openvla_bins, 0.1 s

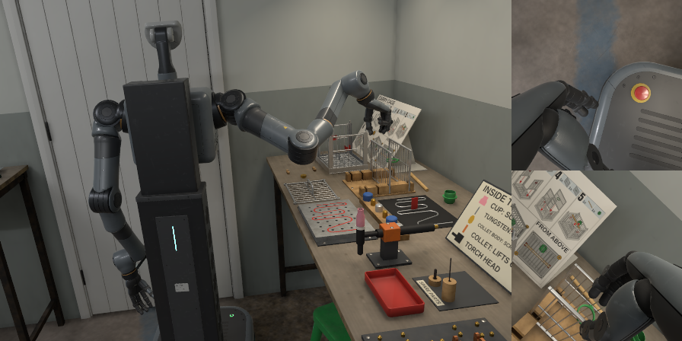R 461 -153 1583, 7 94 34, 96 -16 25, 30, tips 17 23 124, 26 70 125, 6 70 125, -13 40 67. L -434 546 1723, 69 70 -18, 41 -59 -70, 96, tips 17 13 122, 29 -106 123, 6 -107 125, -18 -107 121. Base. Camera 1440, -7 -94 -32

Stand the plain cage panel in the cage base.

130 133 124 128 137 131 80 128 128 128 128 128 128 128 128 128 128 128 128 128 128 128 128 128 128 255 128 128 128 128 128 128 128 128 128 128 128 128 128 128 128
